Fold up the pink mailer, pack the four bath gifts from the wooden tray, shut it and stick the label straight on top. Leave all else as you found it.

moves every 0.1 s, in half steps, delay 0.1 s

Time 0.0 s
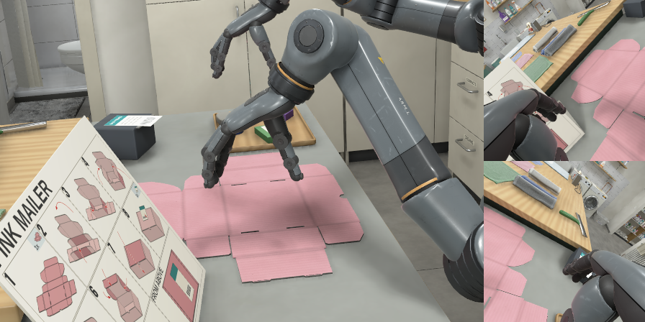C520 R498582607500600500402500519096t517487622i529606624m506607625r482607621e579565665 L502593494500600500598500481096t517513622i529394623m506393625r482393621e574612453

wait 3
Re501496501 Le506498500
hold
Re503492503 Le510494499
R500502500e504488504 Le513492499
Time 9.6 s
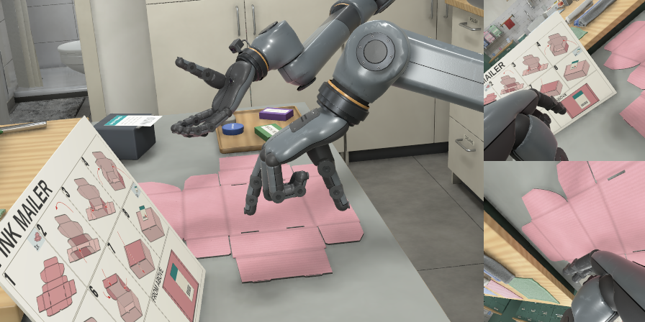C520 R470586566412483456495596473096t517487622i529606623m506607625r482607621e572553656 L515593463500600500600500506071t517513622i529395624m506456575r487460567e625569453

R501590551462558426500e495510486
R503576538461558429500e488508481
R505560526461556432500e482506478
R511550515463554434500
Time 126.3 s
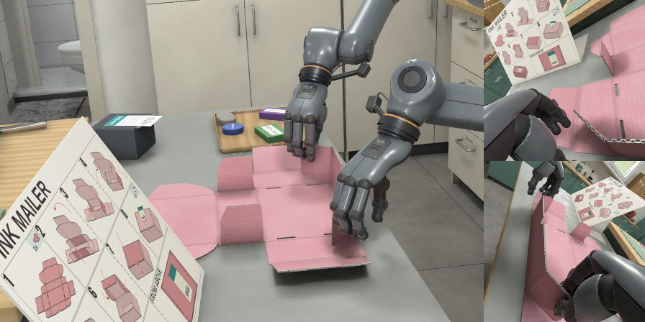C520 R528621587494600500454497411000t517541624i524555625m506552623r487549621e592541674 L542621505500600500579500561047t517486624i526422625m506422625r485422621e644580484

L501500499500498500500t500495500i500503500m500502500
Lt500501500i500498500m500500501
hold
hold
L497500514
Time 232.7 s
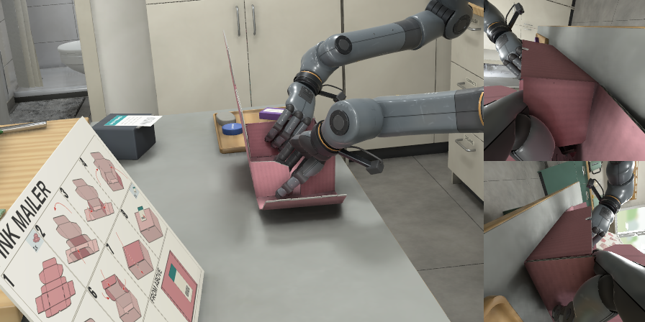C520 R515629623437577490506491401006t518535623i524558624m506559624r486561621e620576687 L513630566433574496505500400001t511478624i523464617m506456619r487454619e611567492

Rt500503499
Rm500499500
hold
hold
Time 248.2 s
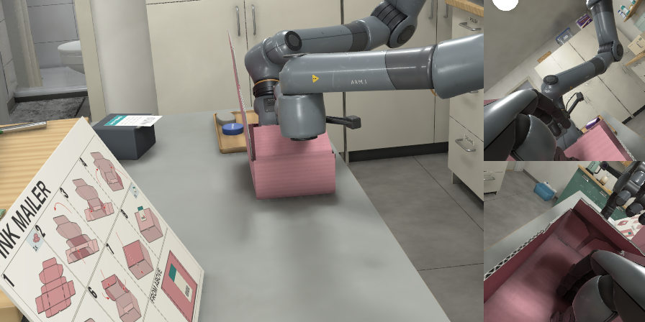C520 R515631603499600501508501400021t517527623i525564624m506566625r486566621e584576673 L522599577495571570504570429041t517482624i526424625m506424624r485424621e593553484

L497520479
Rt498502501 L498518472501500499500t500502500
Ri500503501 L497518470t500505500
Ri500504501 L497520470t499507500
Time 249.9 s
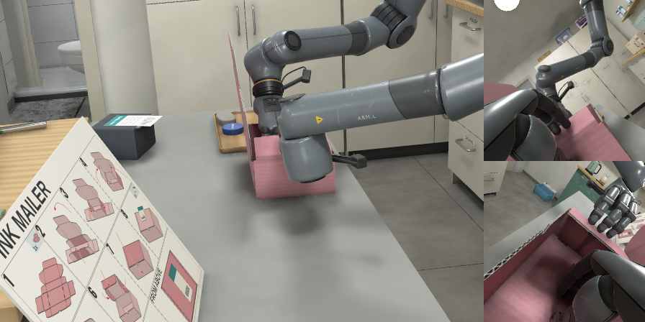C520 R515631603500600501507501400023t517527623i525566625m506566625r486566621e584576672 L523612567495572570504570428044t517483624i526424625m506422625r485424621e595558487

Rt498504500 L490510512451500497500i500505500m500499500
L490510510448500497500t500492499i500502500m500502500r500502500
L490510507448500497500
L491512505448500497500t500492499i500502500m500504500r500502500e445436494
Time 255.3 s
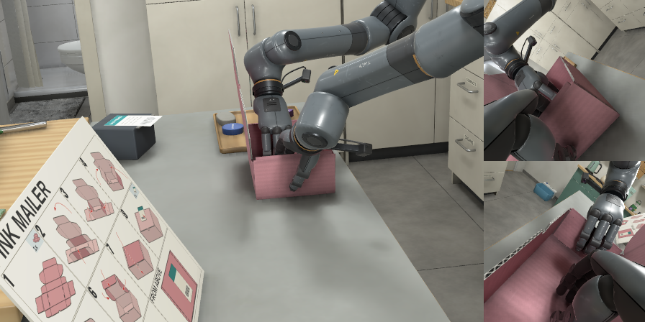C520 R515631603499600501507501400021t517528624i525566625m506566625r486566621e584576672 L518626566470593522506525403012t517466622i525438624m506437623r486437621e583538480

L498506504491498517500t501496499r500505498
Rt499502500 L499510501490496515500t500493498i500507498m500503499r500503499
L497510500488494517500t500492499i500506499m500502500
Rt499502500 L497512500488496519500i500505499
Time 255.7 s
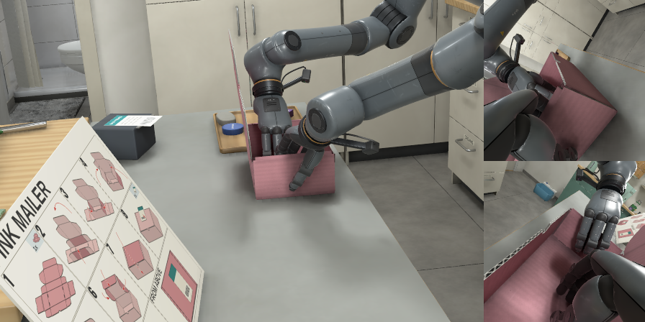C520 R515631603500600501507501400022t517528624i525567625m506566625r486566621e584576672 L518626567459590513505516401013t518468622i525439623m506438622r486439620e590544480

L497516500489496521500
L496518498492496518500t501491498
L497518497495496513500i500504499
L497518497497498511500
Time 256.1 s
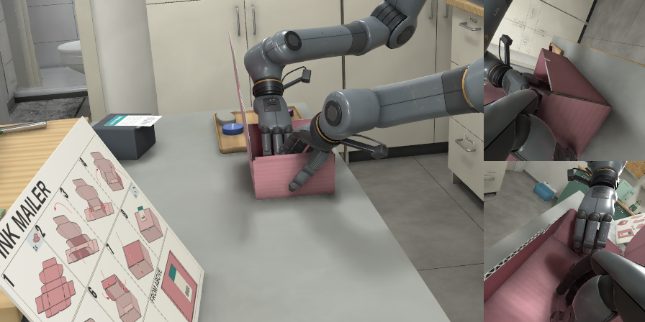C520 R515631603499600501508501400022t517528624i525567625m506566625r486566621e584576672 L518626567446584505506510401013t517469623i525440623m506439623r486440619e602555483

L497520497498498510500
L497518497500498506500
Rt499502500i500499500 L494516497t502492498
L494516497499500499500
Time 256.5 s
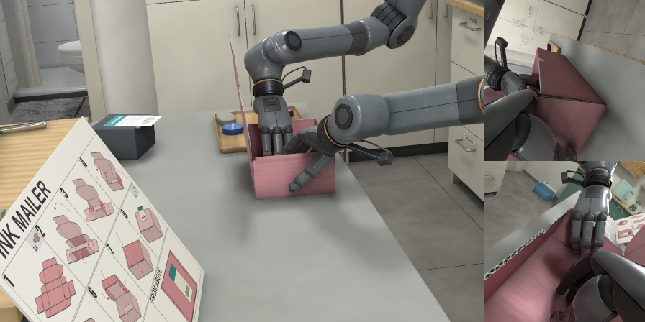C520 R515631603499600501508501400022t517528624i525567625m506566625r486566621e584576672 L518627566439579504506509401013t516468623i525439623m506439623r486440619e608560485

hold
hold
L496516498499498501500
L496516498498498504500
L497516497500500506500i500503499m500499501
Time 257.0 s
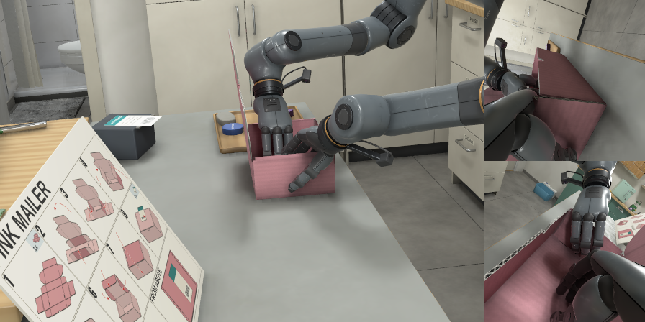C520 R515631603499600501507501400022t517527624i525566625m506566625r486566621e584576672 L518627567438579503506509401013t516469623i525440623m506439623r486440619e608560485

L497518497500500506500t503491498
L497518497498498507500t501491497i500504499r500498501
L497520497498498507500
Rt500502500 L497520497498500507500
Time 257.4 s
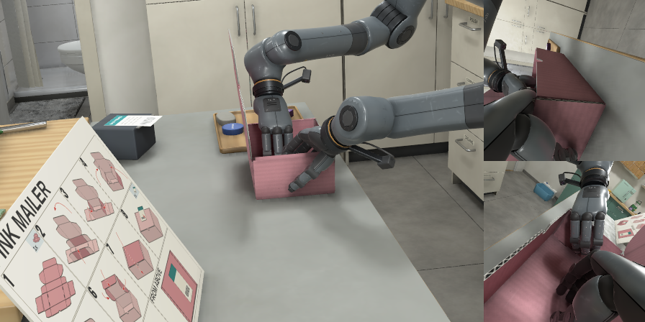C520 R515631603499600501507501400022t517527624i525566625m506566625r486566621e584576672 L518627567435576503507509401014t517469623i525440623m506438623r486440619e611562487

L499522496498500510500
Lt500490498i500503499
L499522496t501488497
hold
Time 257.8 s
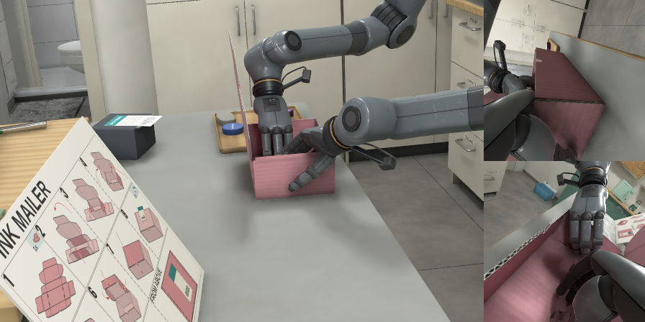C520 R515631603499600501507501400022t517528624i525566625m506566625r486566621e584576672 L518627567434575502507509401013t517470623i525441623m506438624r486439620e613563487

hold
L497522497496500507500t502481494i500506498m500502499r500501500
L499520499494500505500t504470487i499512495m500506497r500503499
L499520499494502505500i499512495
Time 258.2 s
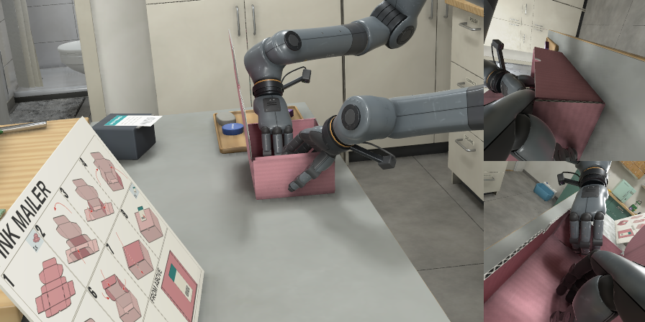C520 R515631603499600501508501400022t517527624i525566625m506566625r486566621e584576672 L518627566434575500507507400011t517468623i525442623m506439623r486439620e613563488

L499518501493502507500t504470487i499513495m500505498
L498516504493502507500r500501500
L498516504494502505500
L498514504493502504500m500502500r500501500
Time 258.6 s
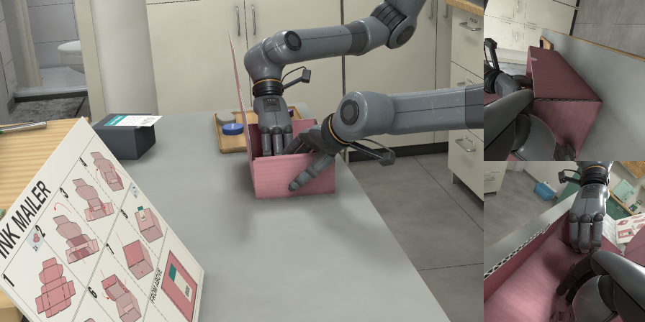C520 R515631602499600501508501400022t517527624i525566625m506566625r486566621e584576672 L518627566435576496507501400004t517465622i524445622m506444621r486442619e612564488

Rt499503500 L498514507491502505500
L498512507488502505500r500501500
Ri500501500 L498512507487500504500
L497512508486500502500r500501500
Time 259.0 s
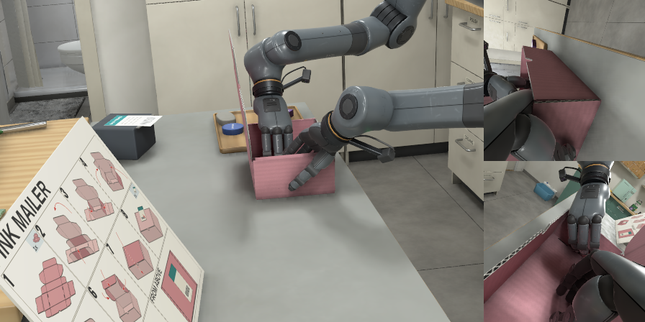C520 R515631602499600501508501400022t517527624i525566625m506566625r486566621e584576672 L518627566435575491507494400004t517465622i524445622m506444622r486443619e611565489

Rt499504500 L497510508486502502500
Lr500501500
L497510508497500500500
Lr500501500
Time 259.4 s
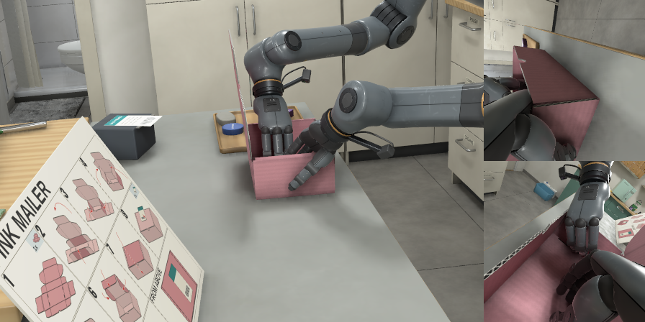C520 R515631602499600501507501400023t517527624i525566625m506566625r486566621e584576672 L518628566434574486506486401004t517465622i524445622m506445621r487443619e611566491

Rt499504499
Lr500501500
hold
L497508506r500501500
L496508504503500497500
Rt499505499i500499500 L497508503507500496500r500501500
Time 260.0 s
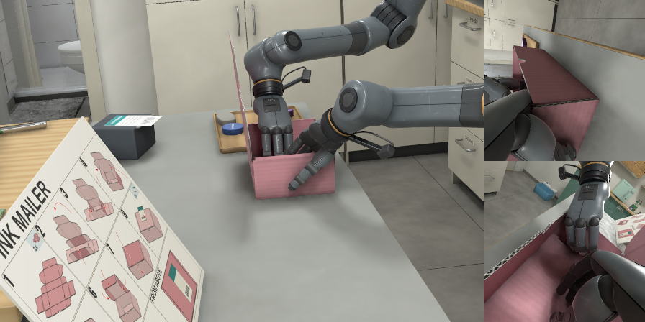C520 R515631602499600501507501400023t517527623i525566625m506566625r486566621e584576672 L518628566434573485506486401004t517465622i524445622m506445621r487445619e611567491

Rt499505500 L497506500512500495500
L496506498512500495500r500501500
L494506497516500493500
L496508496520500492500
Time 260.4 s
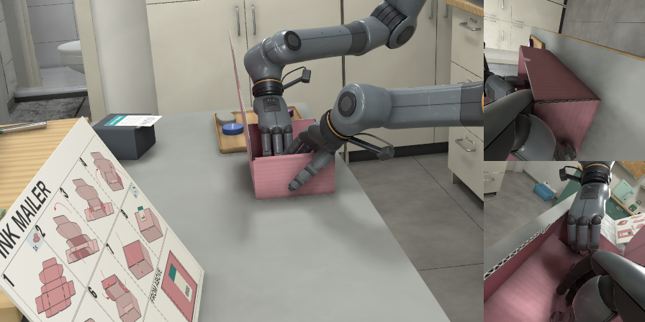C520 R515631603500600501507501400022t517527624i525566625m506566625r486566621e584576672 L518627566436576490506493400004t517465622i524445622m506444622r487445620e611565489

L496510496520500495500
L496512496517500498500r500503499
L497514497511502503500
L499516496505502506500
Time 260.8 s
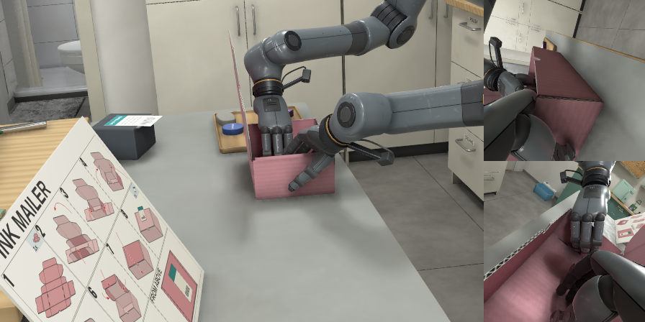C520 R515631603499600501507501400021t517528624i525566625m506566625r486566621e584576673 L518627566438578500507506400004t516465622i524445622m506443622r487443620e610562486

Rt499502500 L499518496501500507500i499510496
L497518497501502510500
L500520497r500505498
L499520496
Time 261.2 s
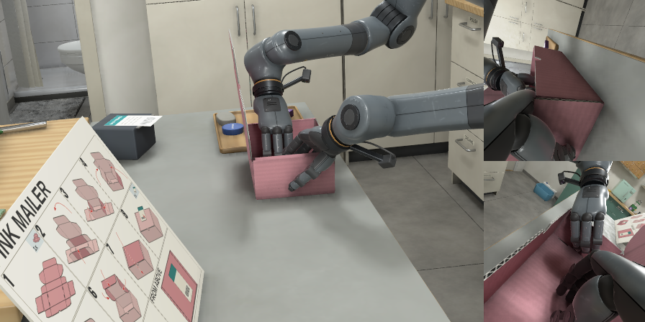C520 R515631603499600501507501400020t517529624i525566625m506566625r486566621e584576672 L518627566435576500508507401004t516465622i524445623m506443622r487443621e613563488

hold
Rt499502499
hold
Rt500501500
Ri500501500 Lt503479492i499507497r500504499
L499520496t501493498i500503499m500501500r500501500
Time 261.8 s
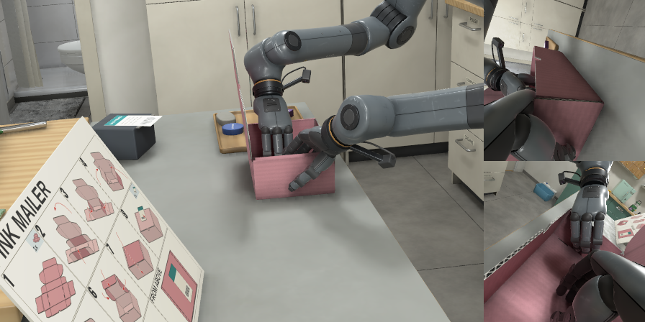C520 R515631603499600501508501400021t517528623i525565624m506566625r486566621e584576672 L518627566436576500508507401004t516465622i524445623m506443622r487443621e612563487

Lt500501500i500499500m500499500r500499500
Lt500501500m500498500r500498500
Ri500501501 Lt500501499i500497500m500497500r500497500
Lt500500499i500498500m500497500r500497500
Lt500504500i501494501m500494501r499493500
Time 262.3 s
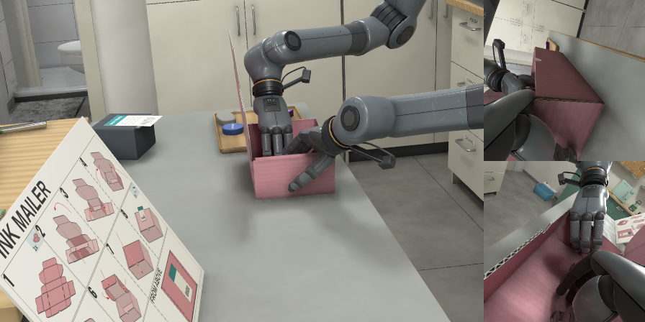C520 R515631603499600501508501400021t517528623i525566624m506566625r486566621e584576672 L518627566435576502507508401010t516469623i524443623m506442622r486441621e612563487

Lt500504501i501492501r499493500
Ri500502500 L499522493500500506500t501504501i501491501m500495502
Li501492501r500497500
Lt501500500m500498501
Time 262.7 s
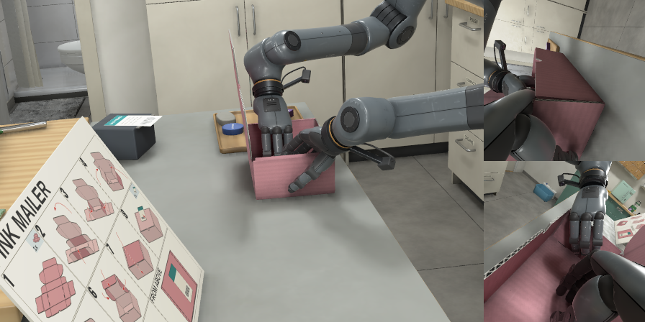C520 R515631603499600500508500400021t517528623i525565625m506566625r486566621e584576672 L518627567434575503506509401022t516473623i525434624m506436623r486434621e612563487

Rt499501501i500502500 Li500499500m500498500
Li500503500
L499522490m500499500
Ri500499500
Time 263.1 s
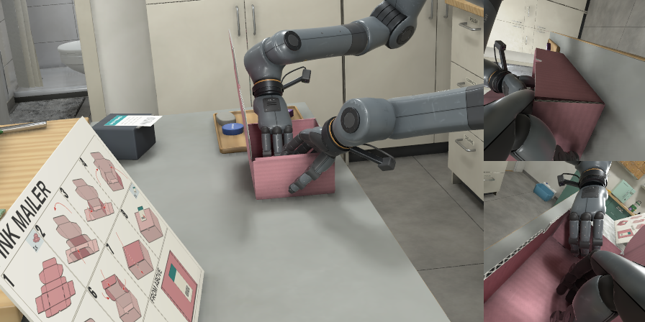C520 R515631603499600501507501400022t517528624i525567625m506566625r486566621e584576672 L518627567434575503506509401025t517473623i526431625m506433624r486433621e612563487

hold
L499524490i500502500
hold
Rt499500500
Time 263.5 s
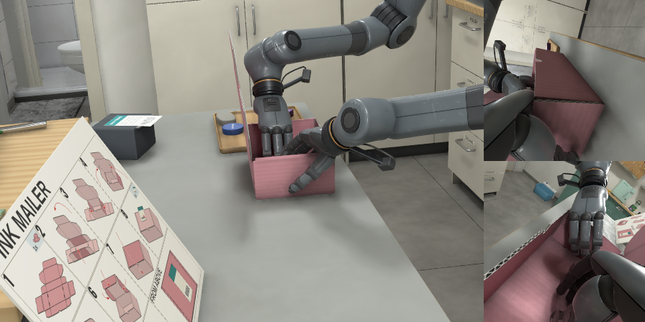C520 R515631603499600501507501400021t517528624i525566625m506566625r486566621e584576672 L518627567434575503506509401024t517473623i525432625m506433624r486433621e612563487

hold
hold
L499520490499500501500t500496500i500502499m500504500r500504500
L497518491497500500500
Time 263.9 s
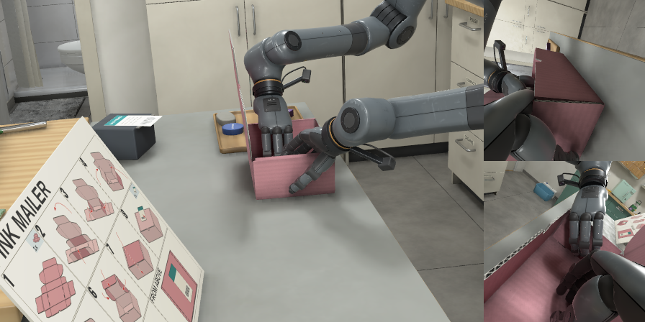C520 R515631603499600501507501400022t517528624i525566625m506566625r486566621e584576672 L518627567435576503506509401024t517473623i525433625m506433624r486433621e612563487

L496514493499500499500m500504500r500504500
L496510493500500497500t500502500i500499500m500505500r500504500
L496508493500500497500t500496499i500502500m500501500
L495506494500500497500t501483495i499509498m500504498
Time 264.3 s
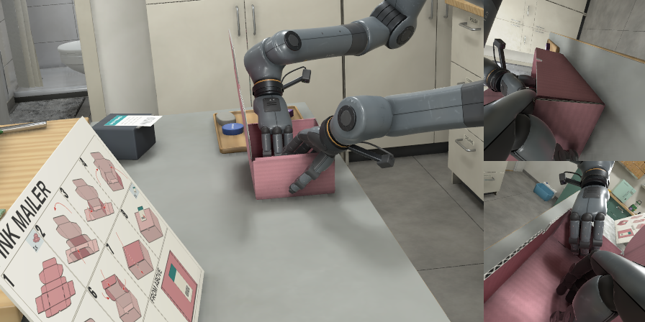C520 R515631603499600501507501400022t517527624i525566625m506566625r486566621e584576672 L519627566437578503506509401020t517471623i525434624m506437625r486438621e610562486

L495504494502500496500t503471489i499516495m500507496
L495502494504500496500t504471488i499515494m500508496r500505498
L494500497509502497500t504472488i499512496m500508497
Rt499501500 L496500498510502499500m500505499r500503499
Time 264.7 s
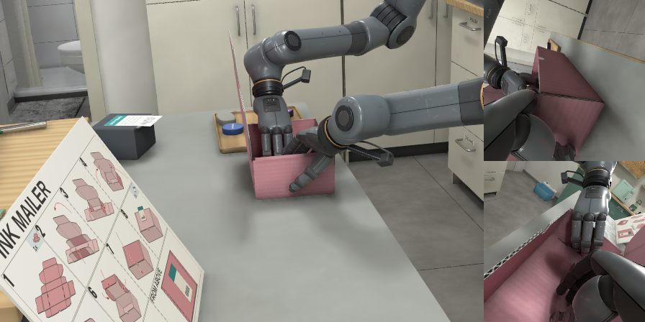C520 R515631602500600501507501400023t517527624i525566625m506566625r486566621e584576672 L518627565440580503507510401004t517464622i524444622m506442622r486441620e609560485

L496502498507502499500t503473488m500506499
Li499510496
Lt504472487m500507497
L496502501r500504499
Rt498501500
hold
Lm500507497
hold
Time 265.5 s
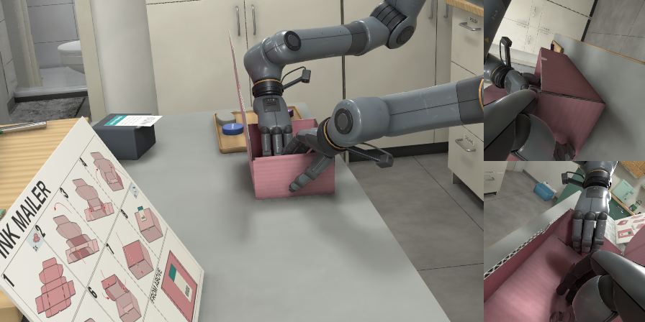C520 R515631602500600501507501400022t517527623i525566625m506566625r486566621e584576672 L518627565441580506507513401004t517463622i524444622m506442623r486440621e607558484

Lt504475489i499508497
Rt498502500 L496504501503502503500t503480492i500505498m500505498r500503499
L497506500501502504500t502484494i500503499m500504498
L497508500500500506500t502487496i500501500m500503499r500502499
L497510500500500506500t501488496i500501500
L497512500498500507500t501490497i500500501m500502499
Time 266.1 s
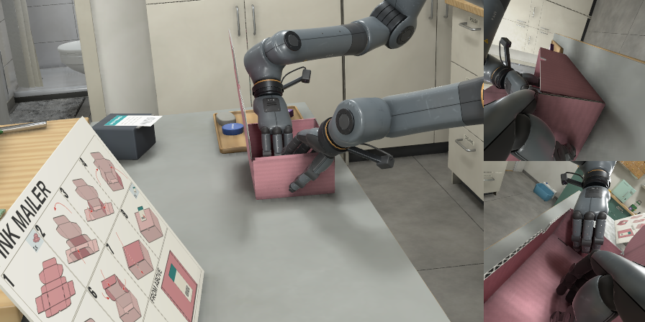C520 R515631603500600501507501400022t517527623i525566625m506566625r486566621e584576672 L518627565439579505507512401005t517464622i524443623m506442623r486440621e609559484

L497514497498500507500t501490497i500499500r500501500
L499516499500502508500t501491497
L499518499498502510500t500491497
L500520497498500510500t500492498i500501500
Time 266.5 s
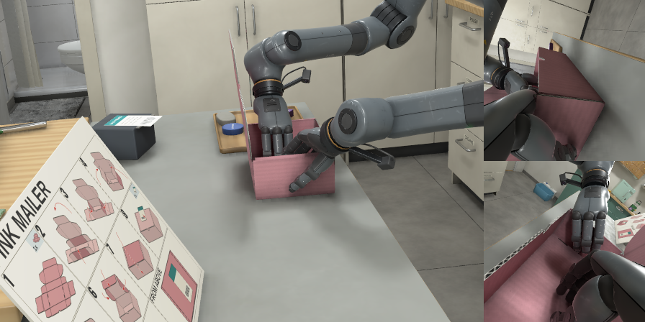C520 R515631603499600501507501400022t517527623i525566625m506566625r486566621e584576672 L518627565437577505507511401006t518465623i525442623m506442623r486440621e610561485

Ri500499500 L500522497498500510500
Lm500501501
Rt499502501 Lm500501500
hold
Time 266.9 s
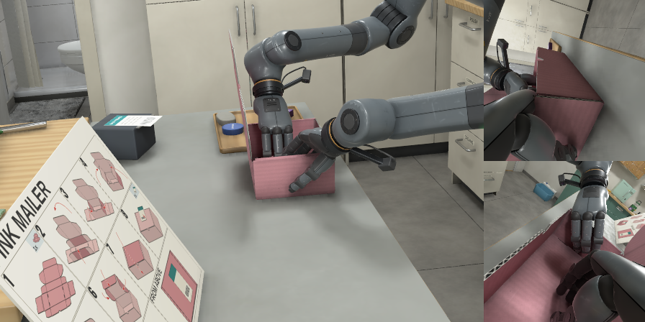C520 R515631603499600501507501400022t517527623i525566625m506566625r486566621e584576672 L518627565435576504507511401006t518465623i524443623m506442623r486440621e612562486

L500522497
Ri500501500
hold
hold
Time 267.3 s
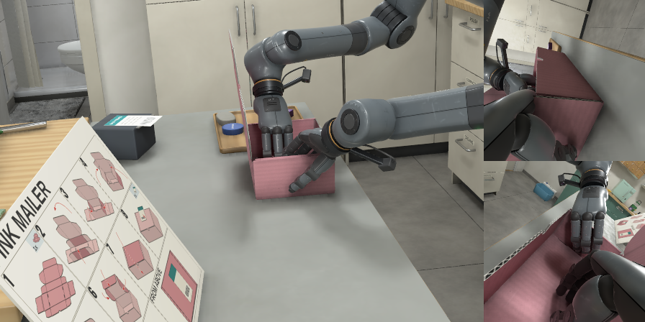C520 R515631603499600501507501400021t517528624i525565625m506566625r486566621e584576672 L518627565435576504507511401006t518465623i524443623m506442624r486440621e612562486

Rt499502500
Lm500501500
Rt499501499
hold
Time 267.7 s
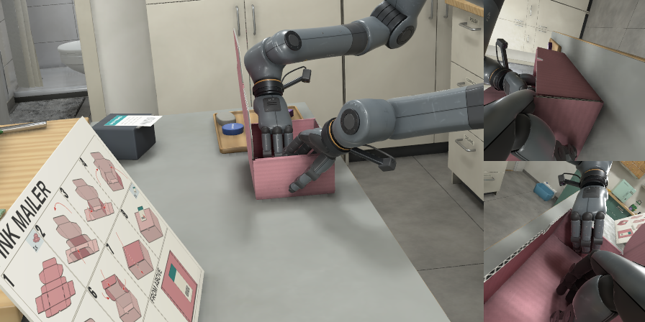C520 R515631603499600501507501400022t517528624i525566625m506566625r486566621e584576672 L518627565435576504507511401006t518465623i524443623m506442624r486440621e612562486

Lt500496499
Lt500499500m500500499r500501500
Lt500501500i500499500m500499500r500499500
Lt500501500i500498500m500498500r500498500
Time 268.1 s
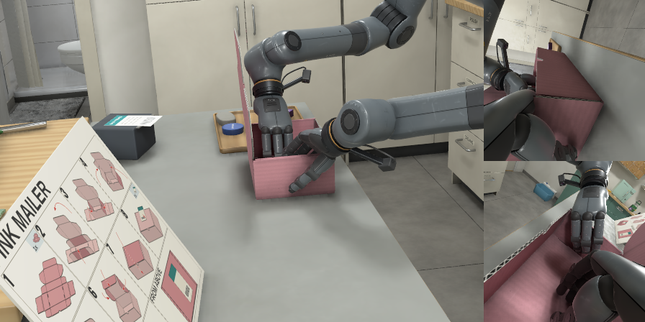C520 R515631603499600501507501400022t517527623i525566624m506566625r486566621e584576672 L518627566435576504507511401007t518466623i524443623m506442624r486441621e612562486

Lt500502499i500497500m500497500r500497500
Lt500502499i500496500m500496500r500496500
Lt500505500i501494501m500494501r499494500
Lt499506501i501494501m500495501
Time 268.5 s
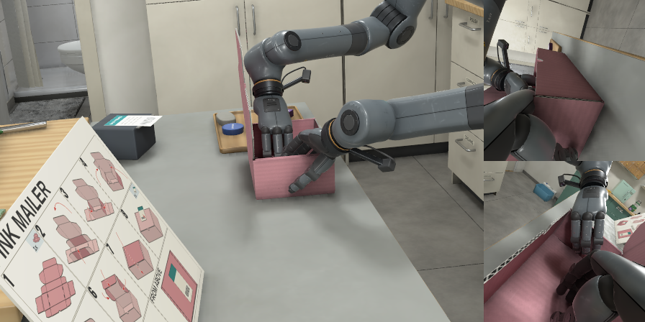C520 R515631603500600501507501400022t517527623i525566624m506566625r486566621e584576672 L518627566435576504506511401014t518469623i525439623m506438624r486437621e612562486

Rt500502501 Lt499504501m500496501
Lm500498500
Li500499500
hold
L500524494i500499500
Rt499501500
hold
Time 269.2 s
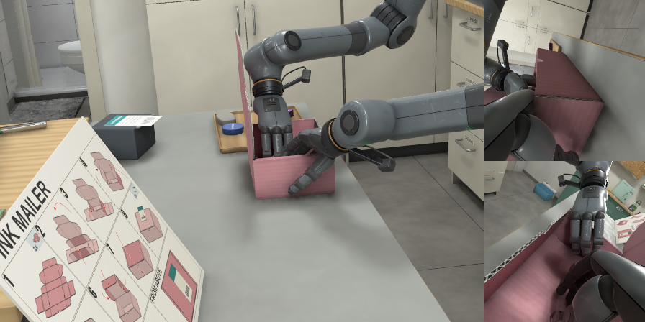C520 R515631603499600501507501400021t517528624i525566625m506566625r486566621e584576672 L518627566435576505506512401024t517474624i525433624m506433624r486433621e612562486

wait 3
R501520501t499495500i500505500m500505500r500505500 L499518493496500504500t500503500i500496500m500496500r500496500
R501510501t499488500i501510500m500511500r499510500 L497514494
R499496501t500480500i501515500m500515500r499514500 L496508496497500503500
R500478503t500472499i502519500m500516500r498517500 L496500496497500500500r500499500
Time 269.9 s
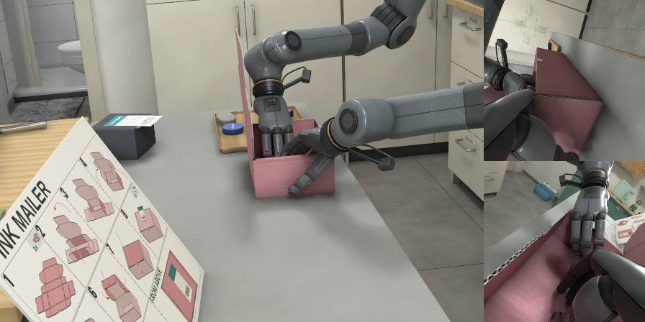C520 R515631602500600501508501400028t516526623i526571625m506571625r485571621e584576673 L518627566436576504506510401029t517476624i526430624m506430624r485430621e611562486

R500450503t501477499i502516500m500516500r499516499 L497490497496500496500
R501430501t501490500 L499478499497500491500
R501414501t501499501e493492507 L504462499496502484500
R500410508t500503501i500501500r500502500e491490508 L509450497494502476500
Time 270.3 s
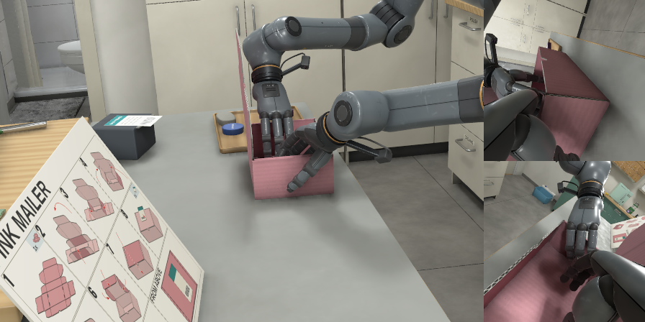C520 R515621603500600499508499400075t517499623i528590625m506590625r484590621e584575675 L517624565439579502507508401031t517477624i526429624m506429624r485429621e608559484

R497428544500502500500e500486527 L509442497494500470500
R494454585500506500500e517486544 L513440496495500469500
R495478606500522500500e541494550 L524442491497496467500
R495494606500538497500 L537448481498490463500
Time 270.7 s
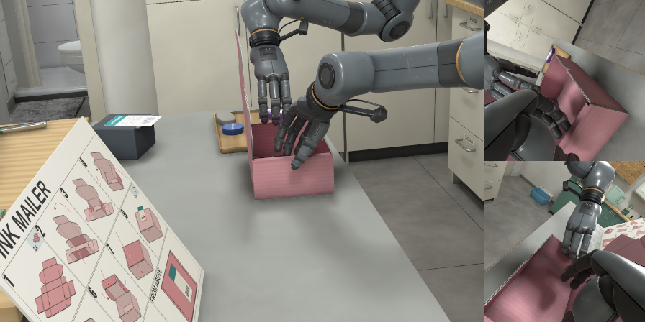C520 R514605612499600499505499400074t517501624i528592625m506592625r483592621e585573681 L520612565456590500507503400031t517477624i526429624m506429624r485429621e598545478

R497500588500548497500 L552460468503484465500
R496500569500550500500 L561474457505480468500
R497500555500552500500 L562482455505478470500
R497500547501552499500 L559482458505480470500
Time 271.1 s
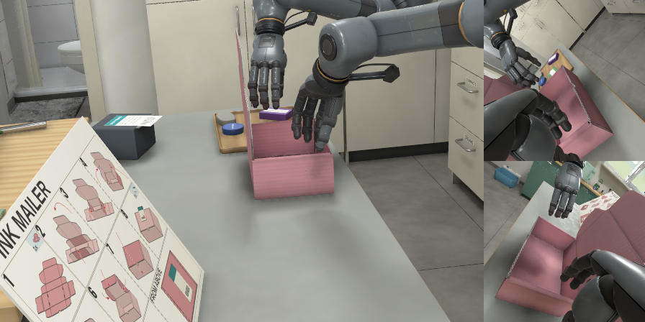C520 R514604632500600499472499404073t517501624i528592625m506592625r483592621e598573688 L532604559480598498518501402031t517477624i526429624m506429624r485429621e600532472

R497500544501552499500 L549486465504482475500
R497500541500550500500e549514485 L536490474502486482500
R497500538500550500500 L520494487502492490500
R499500534500552500500 L507498493502498496500
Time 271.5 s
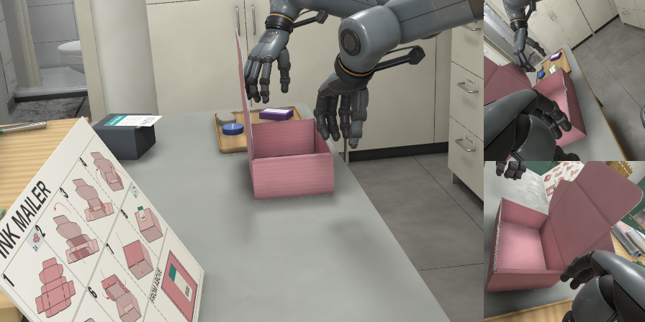C520 R513604642500600499437499423073t517501624i528592625m506592625r483592621e609576687 L544600551498600499531500405031t517477624i526429624m506429624r485429621e606519468

R499504534501552501500
R497512532503550500500
R498528530501544499500
R498542524500536500500
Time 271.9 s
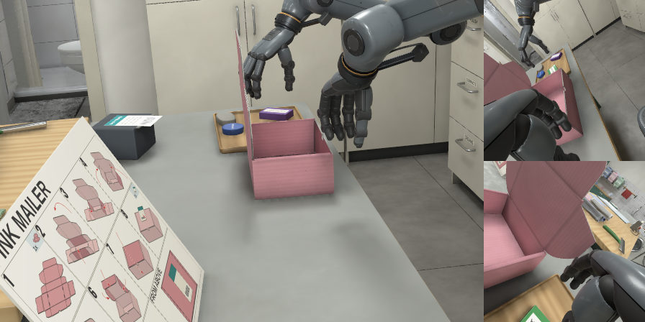C520 R513605650500600500412499453073t517501624i528592625m506592625r483592621e617578682 L545600550500600500532500405031t517477624i526429624m506429624r485429621e607517468

R498546513500520500500
R500542503
R500526500
R500510500
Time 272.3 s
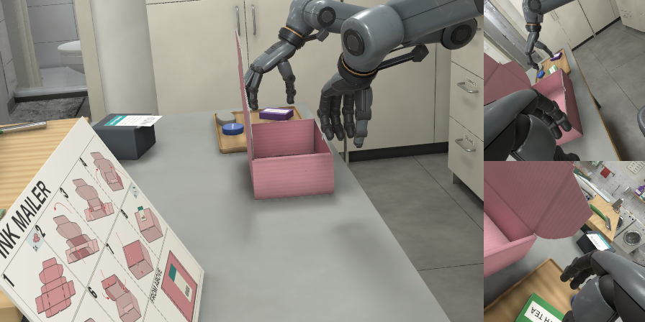C520 R512614653500600499405500469073t517501624i528592625m506592625r483592621e621580677 L545600550500600500532500405031t517477624i526429624m506429624r485429621e607517468

hold
hold
hold
R500500500500502500500
hold
